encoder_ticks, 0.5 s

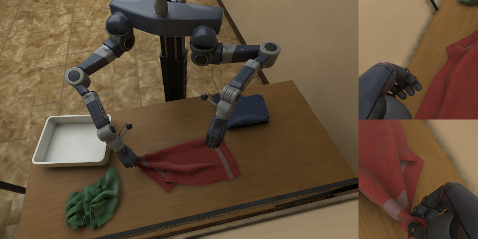R joints 24 77 -107 64 104 -35 -30, 575 -33 72, -1 0 -100, 48 88 0, 0, tips 18 44 123, 22 59 127, 4 52 125, -13 47 122, -28 49 110. L joints 95 92 -91 117 82 -53 16, 416 338 242, 0 0 -100, -98 18 0, 57, tips 15 -11 125, 21 -83 126, 4 -83 125, -13 -84 122, -28 -85 109. Torso joints 628. Base. Camera 827 305 1079, -48 -14 -86, -26 97 -1
2320,2923,828,2777,3237,1650,1702,0,18,44,123,22,59,127,4,52,125,-13,47,122,-28,49,110,3124,3094,1015,3384,2981,1450,2226,57,15,-11,125,21,-83,126,4,-83,125,-13,-84,122,-28,-85,109,628,0,0,2048

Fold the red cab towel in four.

2277,2906,861,2744,3247,1620,1642,0,17,59,117,20,42,121,4,46,122,-13,47,122,-28,49,110,3125,3094,1016,3385,2981,1451,2225,58,15,-10,125,21,-84,125,4,-83,125,-13,-84,122,-28,-85,109,628,6,23,1993
